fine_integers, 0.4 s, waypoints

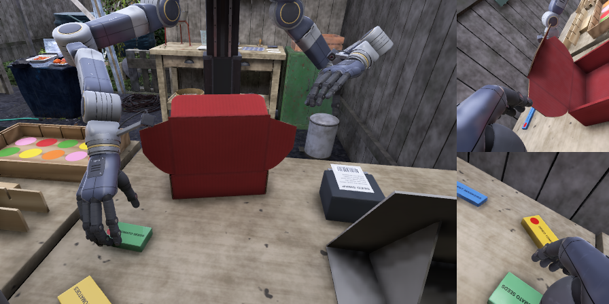R 671 -222 59, 6 24 -97, 99 -11 4, 92, tips 15 -7 124, 21 100 126, 4 100 125, -13 101 122, -28 99 105. L 436 249 216, 34 -27 -90, -43 81 -40, 96, tips 15 13 123, 21 -106 124, 4 -107 126, -13 -107 121, -28 -104 102. Base. Camera 1078 -40 445, -87 6 -49, 5 100 2
67131,-22209,5939,-22212,-19962,-3149,9190,1529,-675,12408,2111,10017,12571,383,10013,12520,-1257,10096,12192,-2758,9893,10518,43641,24870,21597,-7318,27338,-5199,9600,1457,1269,12282,2107,-10558,12426,389,-10666,12559,-1250,-10710,12147,-2844,-10430,10229,0,0,0

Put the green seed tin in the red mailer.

67117,-22287,2928,-22224,-19960,-3147,7965,1535,145,12419,2111,9617,12571,385,9361,12516,-1255,9603,12190,-2722,9039,10852,43647,24871,21595,-7317,27338,-5195,9600,1458,1291,12342,2131,-10531,12412,452,-10614,12501,-1243,-10649,12156,-2836,-10432,10233,0,-4,-1
